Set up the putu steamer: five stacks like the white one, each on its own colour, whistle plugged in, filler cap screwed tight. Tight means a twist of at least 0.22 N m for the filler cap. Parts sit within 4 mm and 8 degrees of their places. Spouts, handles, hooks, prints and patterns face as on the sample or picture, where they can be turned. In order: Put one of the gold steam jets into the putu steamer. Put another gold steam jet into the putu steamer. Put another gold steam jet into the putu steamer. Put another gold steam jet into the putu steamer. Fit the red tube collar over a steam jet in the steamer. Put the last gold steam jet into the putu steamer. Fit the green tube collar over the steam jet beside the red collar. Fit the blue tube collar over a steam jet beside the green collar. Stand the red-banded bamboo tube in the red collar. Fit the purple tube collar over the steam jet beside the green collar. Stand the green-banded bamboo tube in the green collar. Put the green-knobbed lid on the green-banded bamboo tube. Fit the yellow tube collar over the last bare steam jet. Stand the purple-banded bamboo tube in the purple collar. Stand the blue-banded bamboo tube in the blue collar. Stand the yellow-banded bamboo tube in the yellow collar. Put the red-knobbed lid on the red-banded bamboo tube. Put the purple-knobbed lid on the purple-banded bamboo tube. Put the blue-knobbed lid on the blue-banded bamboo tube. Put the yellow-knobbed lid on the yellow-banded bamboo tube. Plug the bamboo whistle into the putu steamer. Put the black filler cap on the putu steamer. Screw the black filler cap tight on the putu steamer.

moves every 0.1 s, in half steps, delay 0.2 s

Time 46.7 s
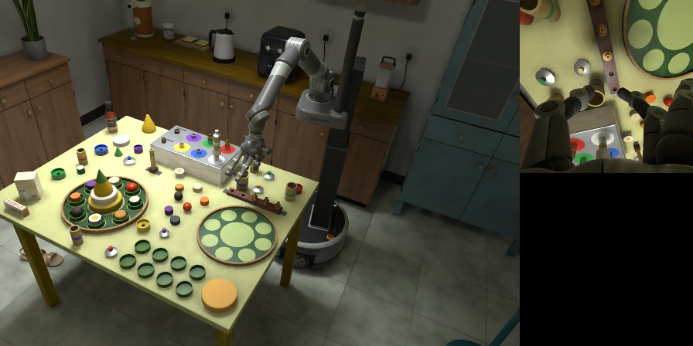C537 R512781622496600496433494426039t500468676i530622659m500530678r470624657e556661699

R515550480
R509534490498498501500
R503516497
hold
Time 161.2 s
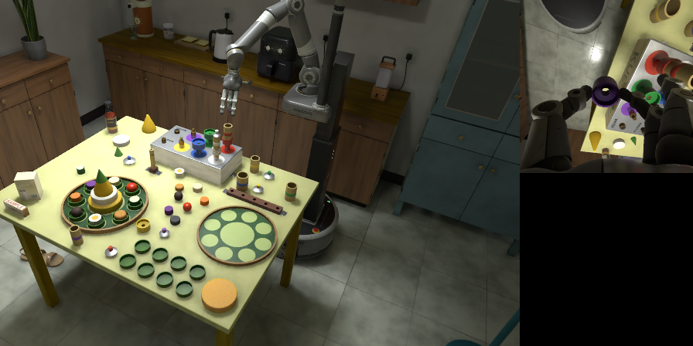C537 R482754733499600494482494402044t500464676i530594676m500531678r470595676e552631782

hold
hold
hold
hold
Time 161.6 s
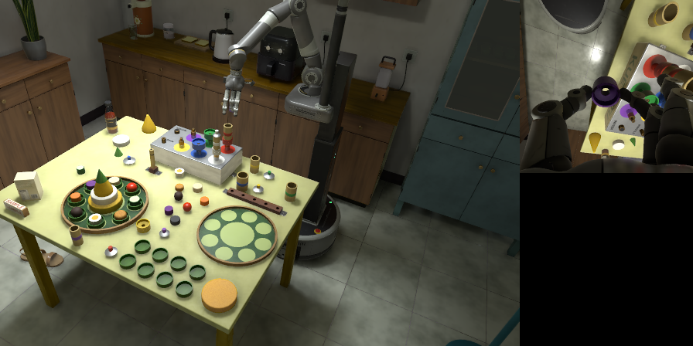C537 R484754732499600494482493402044t500464676i530594676m500531678r470595676e555631781

R487502495500502500500
R470506487500504500500
R449510479500508500500
R432510471500510500500
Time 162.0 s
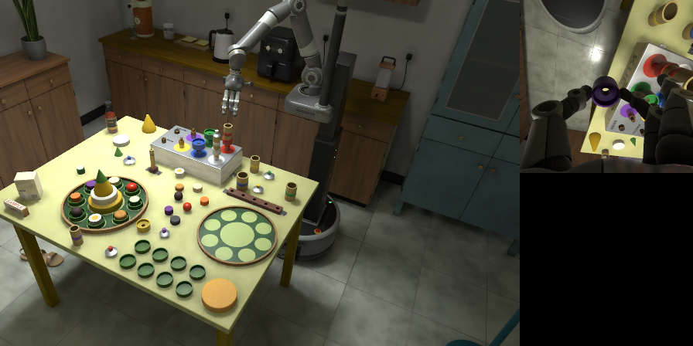C537 R483754732499600494482493402044t500464676i530594676m500531678r470595676e553631781

R416510463500512500500
R405510459500514500500
R401512459500514500500
R401514459501514502500
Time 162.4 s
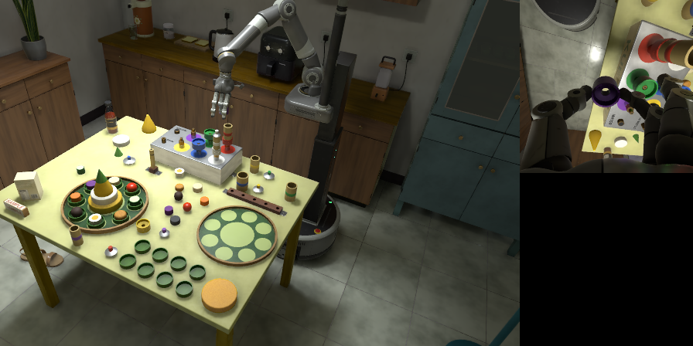C537 R468757726499600494474494404044t500464676i530594676m500531678r470595676e540639779

R403520458499514503500
R407526458499514503500
R419534466499512503500
R438538473499508503500
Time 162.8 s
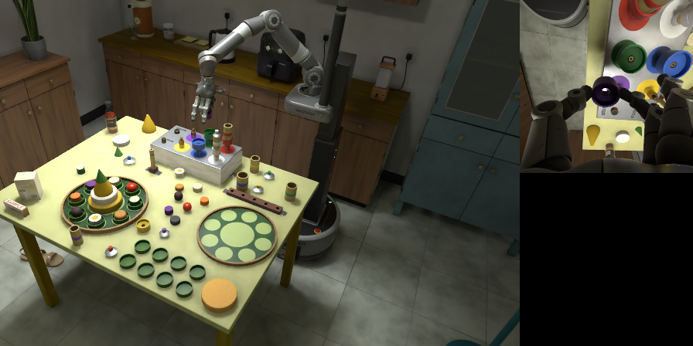C537 R446760717499600494464494407044t500464676i530594676m500531678r470595676e523653772

R462536484
R482530493499502503500
R495516498
hold
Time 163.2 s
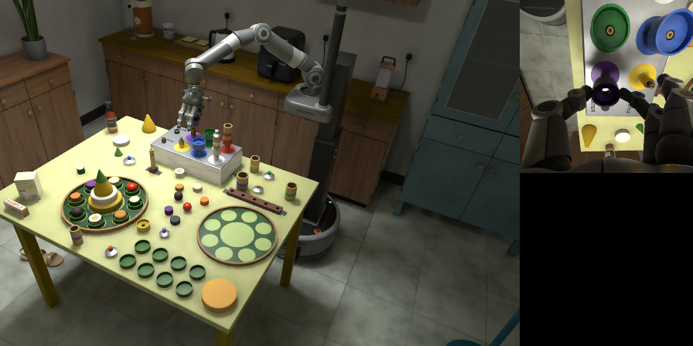C537 R432768710499600494458494410044t500464676i530594676m500531678r470595676e512667764

hold
R501498502
R501500502
R500508500503500501500
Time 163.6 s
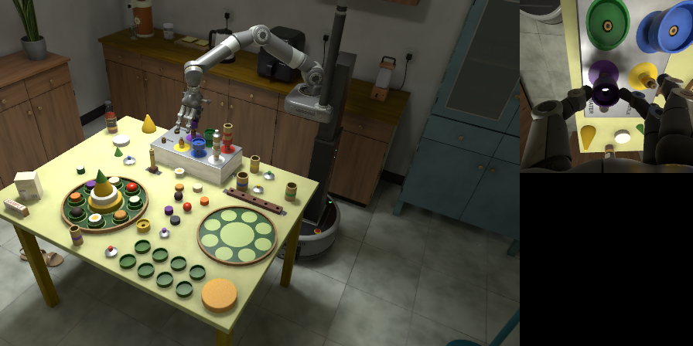C537 R432771710498600494457494410044t500464676i530594676m500531678r470595676e512668764

R500516500
R500516500501500502500
R500514500501500502500
R503512501
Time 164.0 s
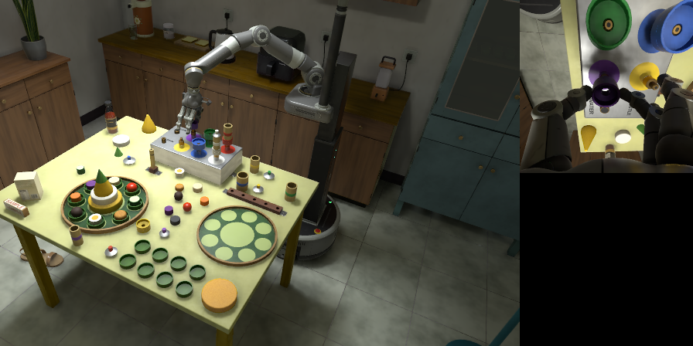C537 R432772710497600495457495410044t500464676i530594676m500531678r470595676e511669764

R502512499
R500512500
R500512500
R501512502
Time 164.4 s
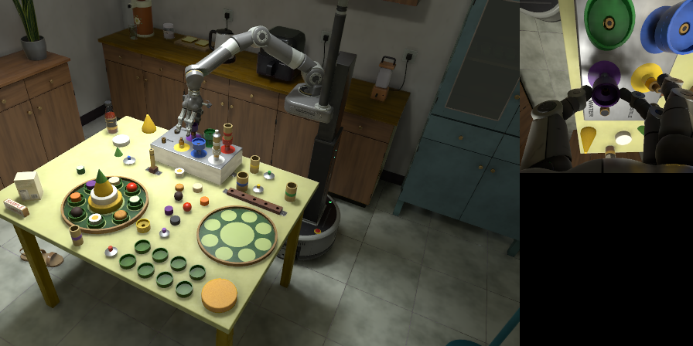C537 R432775710497600496457495410044t500464676i530594676m500531678r470595676e511669763

R503510501
hold
R500502500
hold
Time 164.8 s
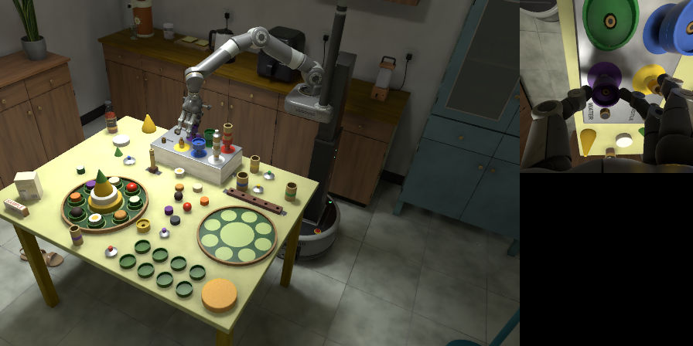C537 R432778710497600496457495410044t500464676i530594676m500531678r470595676e510670763

hold
R500500500t500507498m500491498
Rt500502500m500497500
R500500500t500499500m500501500
R500496500t500498500m500502500
R504484498t500497500m500503500
R508468494t500499500m500499500
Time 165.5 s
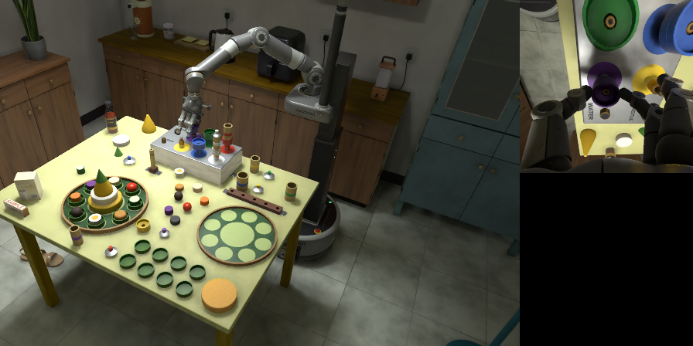C537 R432778710497600496457495410046t500463676i530594676m500532678r470595676e510670763

R522450486t500495500i500502499m500505500r500502499
R538438477t500491500i500515492m500510500r500516492
R551428466500498500500t500492500i500517491r500517491
R563428459t500495500i500516490r500516490
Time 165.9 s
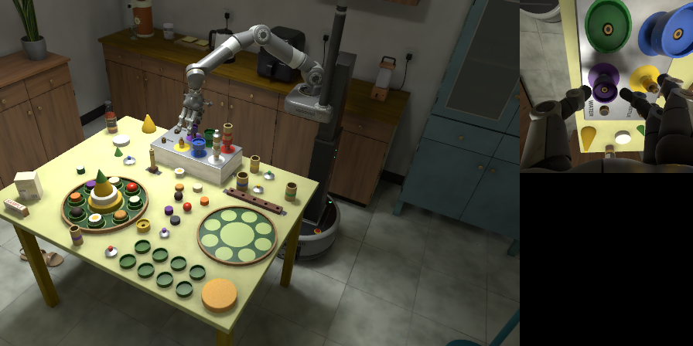C537 R434772709496600496457494410050t500461676i530594676m500534678r470595676e513666763

R572436455i500515489r500512491
R577446452501498497500i500513490r500512490
R581456446i500509494r500510492
R583464446499498498500i500505496
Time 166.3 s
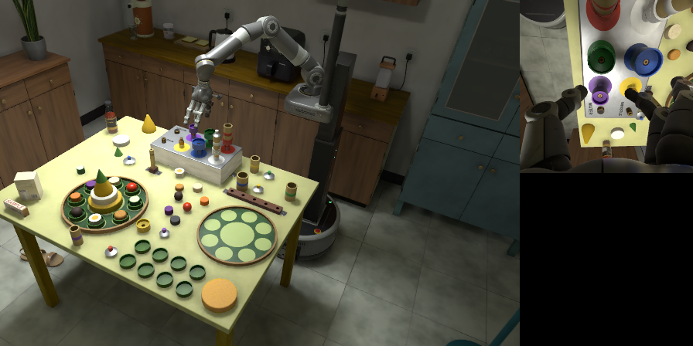C537 R447756700496600495458494410066t500454676i530614665m500544678r470614665e523654762

R587476444i500502498
R589486443499498498500r500501499
R590494441
R589502443500498500500i500501499
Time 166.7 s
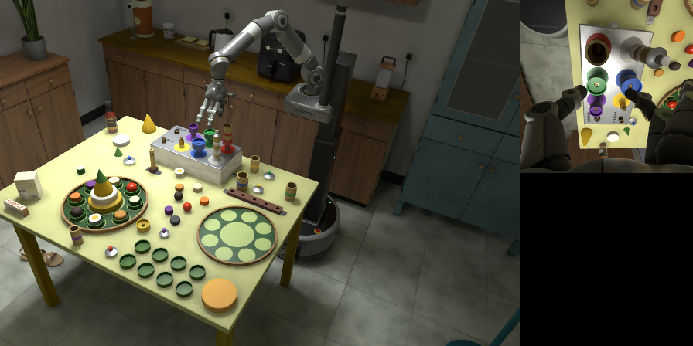C537 R466748688497600495459494409067t500454676i530623658m500544678r470624657e533646759

R589510443500496500500
R589516443e516496477
R589522443499498498500
R587526444
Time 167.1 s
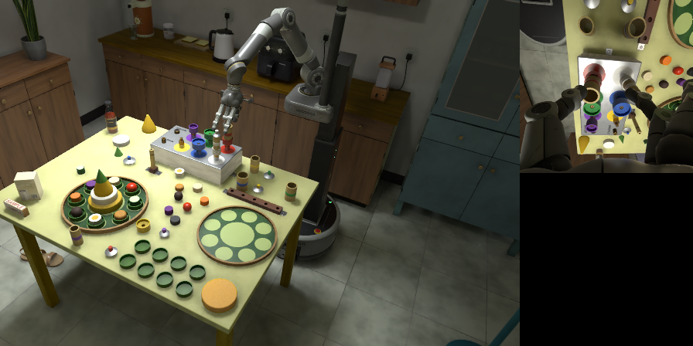C537 R486749675497600495461494408067t500454676i530624657m500544678r470624657e540642754

R587530444500498500500
R585534445500498500500
R583536446499498498500
R583536446499498498500
